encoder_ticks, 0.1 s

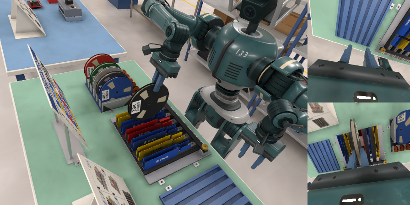R joints 112 15 -92 92 -82 89 -103, 469 -1 293, 24 0 -97, -1 -100 -1, 11. L joints 105 87 -91 127 98 -101 47, 321 364 219, 1 1 -100, 11 -99 -1, 40. Torso joints 498. Base. Camera 872 507 783, -47 -59 -66, -84 52 14
3322,2216,998,3090,1113,3065,878,11,3243,3043,1011,3496,3165,902,2579,40,498,0,0,2048

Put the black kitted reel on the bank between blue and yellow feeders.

3305,2108,991,3014,1098,3048,908,0,3243,3043,1010,3496,3164,904,2578,40,498,0,0,2048
